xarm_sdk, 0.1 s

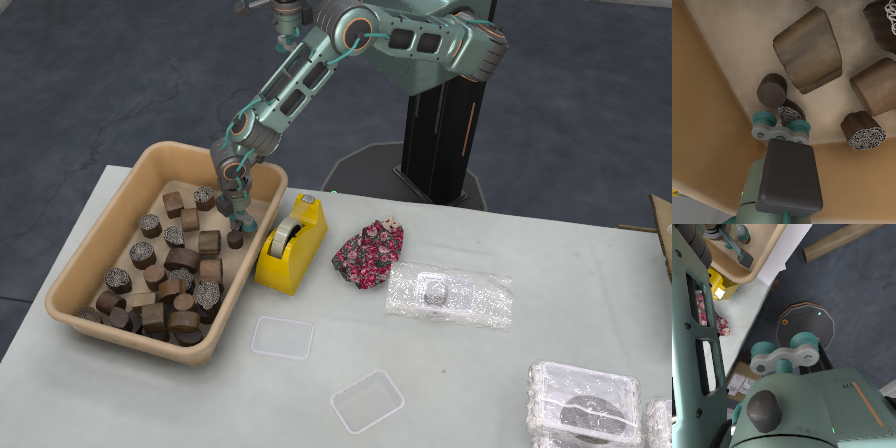R 449 90 325, 0 0 -100, 0 -100 0, 40. L 651 178 28, -1 1 -100, 18 -98 -1, 0. Camera 994 1013 1115, -36 -51 -78, -81 58 0
right.set_servo_cartesian([449.3, 90.3, 325.0, 180.0, 0.0, 0.1])
right.set_gripper_position(850)
left.set_servo_cartesian([650.6, 178.5, 28.0, -179.5, 0.3, 10.4])
left.set_gripper_position(0)

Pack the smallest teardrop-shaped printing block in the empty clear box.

right.set_servo_cartesian([449.2, 90.3, 325.0, 180.0, 0.0, 0.1])
left.set_servo_cartesian([649.6, 182.0, 28.5, -179.5, 0.4, 10.4])
